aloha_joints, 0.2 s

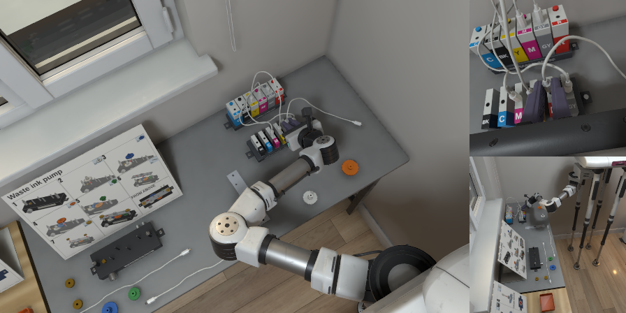R joints -46 82 110 124 -18 -76 -94, 776 -108 92, 80 0 -61, 0 -100 0, 11. Torso joints 651. Base. Camera 309 246 1245, 37 -12 -92, -49 -87 -8
[-0.806, 1.429, 1.913, 2.162, -0.313, -1.326, -1.637, 0.10, 0.651, 0.000, 0.000, 0.000]

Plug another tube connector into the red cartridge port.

[-0.806, 1.415, 1.927, 2.152, -0.293, -1.320, -1.640, 0.00, 0.651, 0.000, 0.000, 0.000]
